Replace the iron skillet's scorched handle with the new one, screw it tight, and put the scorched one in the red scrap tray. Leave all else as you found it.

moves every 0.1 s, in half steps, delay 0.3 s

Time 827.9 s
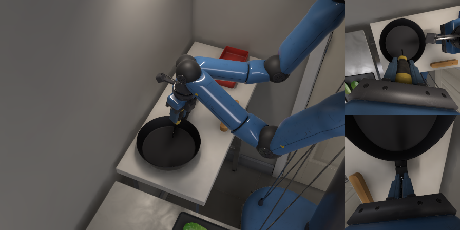C550 R511803514500600500401500511010e591747512 L503763471486599509570503572030e572741428

R500498500500382500500
R500498500502384501500
R500498500500384500500
R500498500500382500500
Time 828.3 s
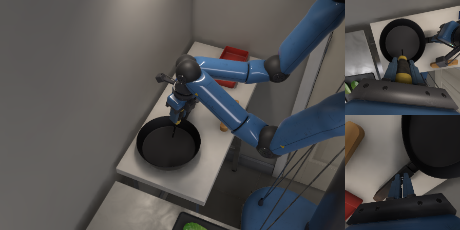C550 R511803514500600500429500429010e591747512 L503763471486599509570503572030e572741428

R500498500500382500500
R500498500500382500500
R500498500500382500500
R500498500499382502500
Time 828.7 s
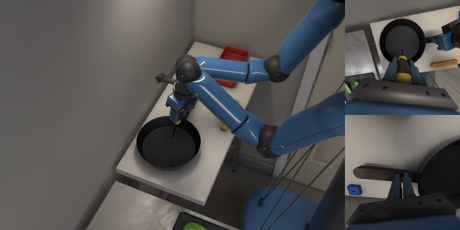C550 R511803514500600500511500401010e591747512 L503763471486599509570503572030e572741428

R500498500499382502500
R500498500500382500500
R500498500502382501500
R500498500502382501500
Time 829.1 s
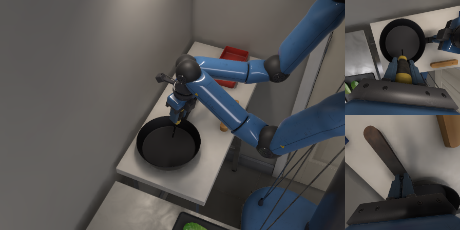C550 R511803514500600499584500446010e591747512 L503763471486599509570503572030e572741428

R500498500500382500500
R500498500500382500500
R500498500500382500500
R500498500500384500500
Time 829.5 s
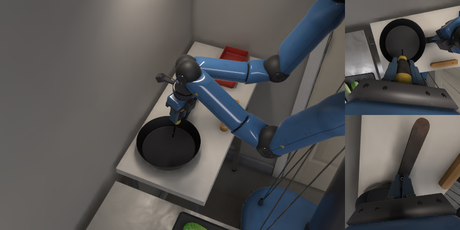C550 R511803514501600500594499533010e591747512 L503763471486599509570503572030e572741428

R500498500500392500514
R502498501499432502508
R502498501499476502500
R501498498500496500500
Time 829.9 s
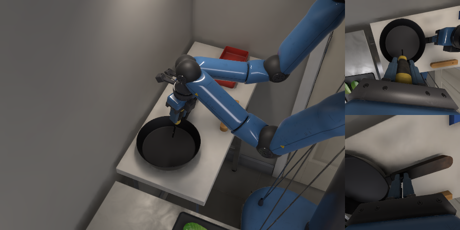C550 R511803514501600500536499593010e591747512 L503763471486599509570503572030e572741428

R501500498
hold
R502500501500508500500
R502500501500550500500
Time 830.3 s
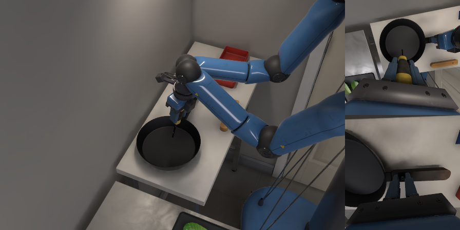C550 R511802514500600500526500597018e591747512 L503763471486599509570503572030e572741428

R500500500500594500500
R500498500500614500500
R500498500500618500500
R500500500500618500500
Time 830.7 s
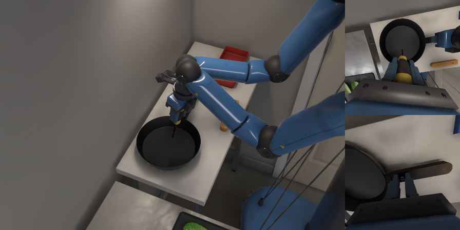C550 R511803514500600500559500581018e591747512 L503763471486599509570503572030e572741428

R500500500500618500500
R500498500500618500500
R502498501500618500500
R503500499500618500500
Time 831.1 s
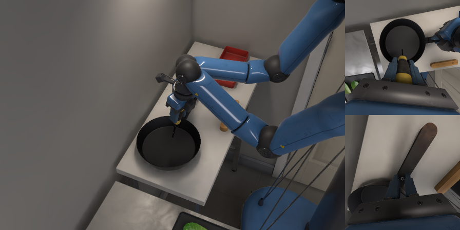C550 R511802514500600500600500505018e591747512 L503763471486599509570503572030e572741428

R501500498500618500500
R500500500500618500500
R500498500499618502500
R500498500499616502500
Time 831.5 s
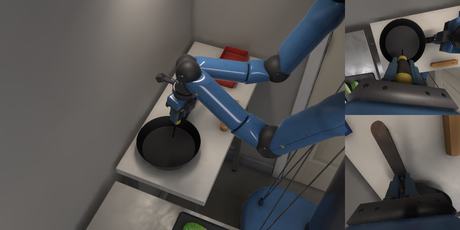C550 R512802514500600500566500425018e591747512 L503763471486599509570503572030e572741428

R500500500498616499500
R500500500498618499500
R502500501500618500500
R502498501500618500500
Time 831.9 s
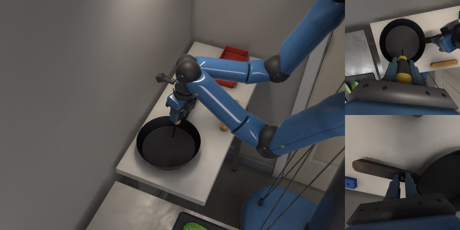C550 R511802514500600500483500402018e591747512 L503763471486599509570503572030e572741428

R500498500500618500500
R500500500500618500500
R501500498500616500500
R501500498500618500500
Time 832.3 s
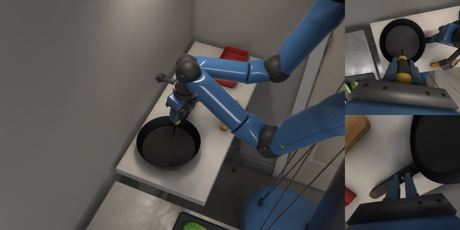C550 R511802514500600500412500453018e591747512 L503763471486599509570503572030e572741428

R500498500500618500500
R500498500500618500500
R502500501500618500500
R502500501500618500500
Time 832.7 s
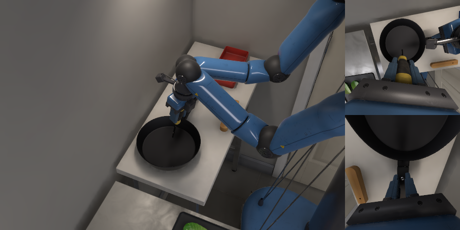C550 R511802514500600500408500539018e591747512 L503763471486599509570503572030e572741428

R500500500500610500489
R500498500500568500500
hold
hold
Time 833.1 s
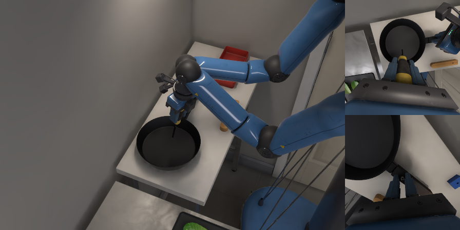C550 R511802514501600500471500596018e591747512 L503763471486599509570503572030e572741428

R500500500500500500500
hold
hold
R500500500500500500496
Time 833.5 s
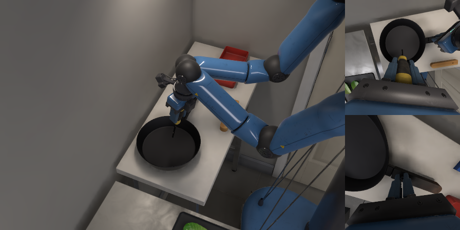C550 R511802514501600500481500598009e591747512 L503763471486599509570503572030e572741428

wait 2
R500500500499450502500
R500502500499400502500
R500502500500384500500
R500502500500384500500
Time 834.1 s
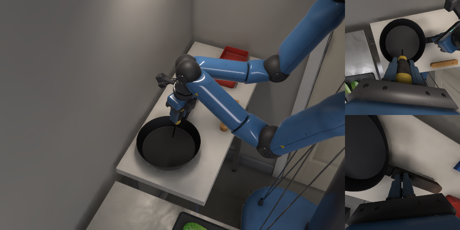C550 R511802514500600500466500594009e591747512 L503763471486599509570503572030e572741428

R500502500500382500500
R500502500500382500500
R501502498500382500500
R501502498500382500500
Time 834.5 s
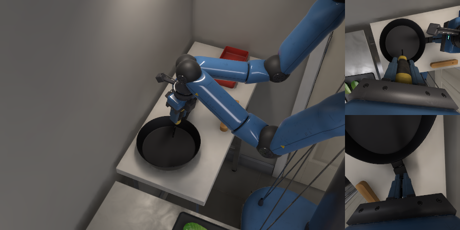C550 R511802514500600500406500533009e591747512 L503763471486599509570503572030e572741428

R501502498500382500500
R501502498500382500500
R501502498500382500500
R503502499500382500500
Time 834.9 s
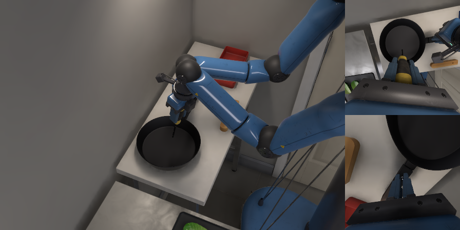C550 R511802514500600500415500447009e591747512 L503763471486599509570503572030e573741428

R503502499500382500500
R503502499500384500500
R503502499500382500500
R502502501500382500500
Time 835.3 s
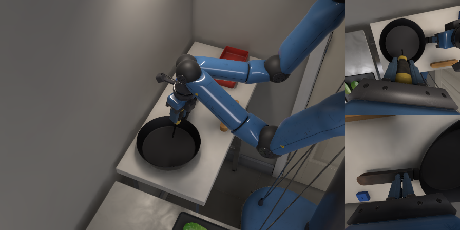C550 R511802514500600500489500401009e591747512 L503763471486599509570503572030e572741428

R502502501501382498500
R502502501501382498500
R502502501500382500500
R502502501500382500500
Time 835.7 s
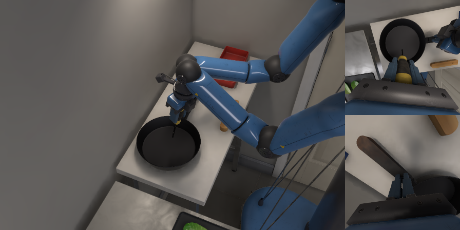C550 R511802514500600500570500429009e591747512 L503763471486599509570503572030e573741428

R502500501500382500500
R502500501500382500500
R500500500500382500500
R500500500502382501500
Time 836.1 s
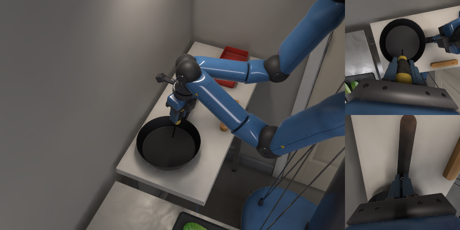C550 R511802514500600500599500511009e591747512 L503763471486599509570503572030e573741428

R500500500499384502500
R500500500500390500514
R500500500500432500509
R500500500500476500500
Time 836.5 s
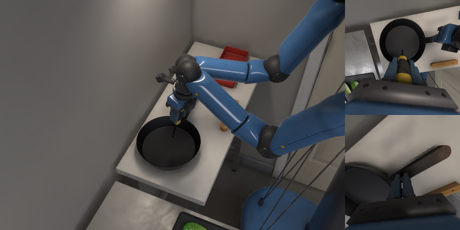C550 R511802514500600500554500584009e591747512 L503763471486599509570503572030e573741428

hold
R500500500500508500500
R500500500500550500500
R502500501500596500500
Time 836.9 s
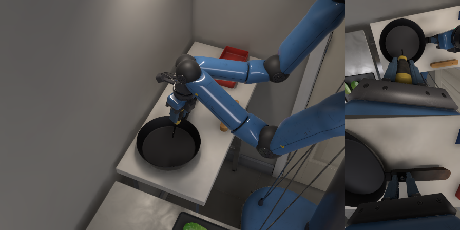C550 R511802514500600500525500597023e591747512 L503763471486599509570503572030e573741428

R502498501500614500500
R501498498500616500500
R501500498500618500500
R500500500500618500500
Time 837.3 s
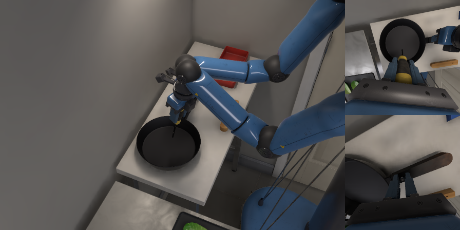C550 R512802514501600500575500566018e591747512 L503763471486599509570503572030e572741428

R500500500500618500500
R500498500500618500500
R500498500500618500500
R500500500500618500500
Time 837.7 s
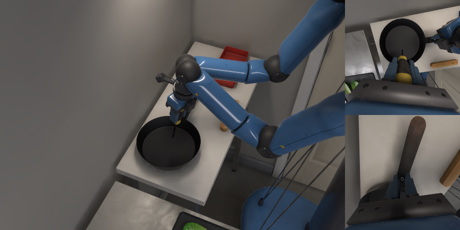C550 R511802514500600500598500482018e591747512 L503763471486599509570503572030e572741428

R502500501500618500500
R502500501500618500500
R500500500500618500500
R501500498500618500500
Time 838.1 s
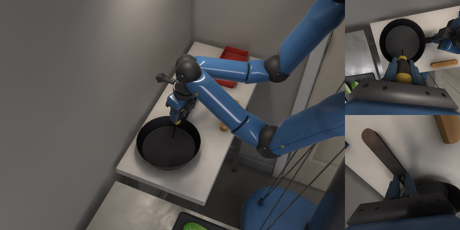C550 R511802514500600500547500412018e591747512 L503763471486599509570503572030e572741428

R501498498500618500500
R500498500500616500500
R500498500500616500500
R500500500500618500500
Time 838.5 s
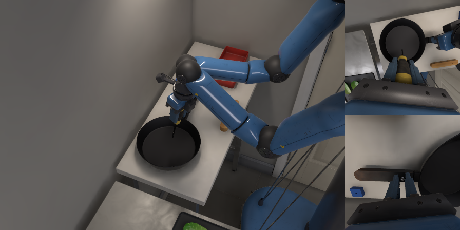C550 R512802514500600500460500408018e591747512 L503763471486599509570503572030e572741428

R500500500499618502500
R502500501499618502500
R502500501500618500500
R500498500500618500500
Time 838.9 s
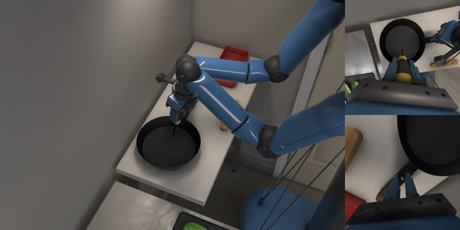C550 R511802514500600500404500473018e591747512 L503763471486599509570503572030e572741428

R500498500500618500500
R500500500500618500500
R500500500500616500500
R500498500499608502488
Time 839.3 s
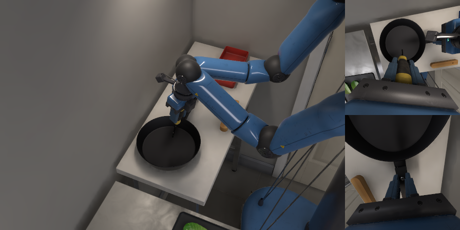C550 R511802514500600501419500559018e591747512 L503763471486599509570503572030e572741428

R502498501499568502500
R503500499500524500500
hold
hold
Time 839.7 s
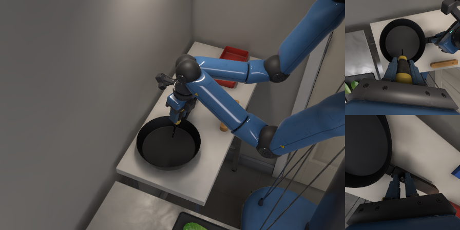C550 R511802514500600500479500598018e591747512 L503763471486599509570503572030e572741428

hold
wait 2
R500498500500450500500
R500498500500402500500
R500498500500384500500
